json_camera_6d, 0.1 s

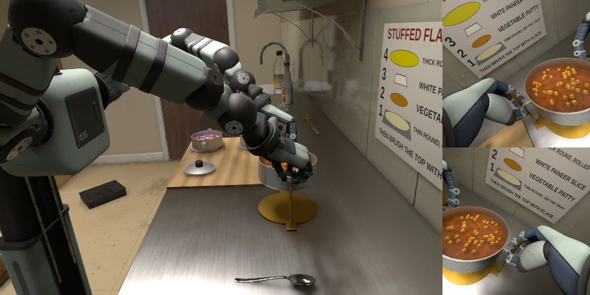R 141 61 646, 11 73 67, 99 -4 -12, 10, tips 13 29 104, 20 51 105, 5 52 104, -9 36 47. L 159 0 805, 5 100 -2, -99 5 12, 10, tips 12 -27 104, 20 -50 106, 6 -49 105, -8 -36 46. Base. Camera 418, -9 -93 -35
{"right": {"position": [0.141, 0.061, 0.646], "rotation": [0.062, -0.682, 0.728, 0.992, -0.036, -0.119], "gripper": 0.010, "thumb": [0.013, 0.029, 0.104], "index": [0.020, 0.051, 0.105], "middle": [0.005, 0.052, 0.104], "ring": [-0.009, 0.036, 0.047]}, "left": {"position": [0.159, 0.000, 0.805], "rotation": [-0.120, -0.014, -0.993, -0.991, 0.055, 0.119], "gripper": 0.010, "thumb": [0.012, -0.027, 0.104], "index": [0.020, -0.050, 0.106], "middle": [0.006, -0.049, 0.105], "ring": [-0.008, -0.036, 0.046]}, "base": [0.000, 0.000, 0.000]}

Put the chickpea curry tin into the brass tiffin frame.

{"right": {"position": [0.144, 0.092, 0.658], "rotation": [0.061, -0.684, 0.727, 0.992, -0.039, -0.120], "gripper": 0.000, "thumb": [0.015, 0.043, 0.099], "index": [0.019, 0.044, 0.102], "middle": [0.005, 0.045, 0.101], "ring": [-0.009, 0.036, 0.047]}, "left": {"position": [0.162, 0.032, 0.817], "rotation": [-0.120, -0.015, -0.993, -0.991, 0.056, 0.119], "gripper": 0.000, "thumb": [0.014, -0.044, 0.098], "index": [0.018, -0.041, 0.102], "middle": [0.005, -0.041, 0.102], "ring": [-0.008, -0.036, 0.046]}, "base": [0.000, 0.000, 0.000]}
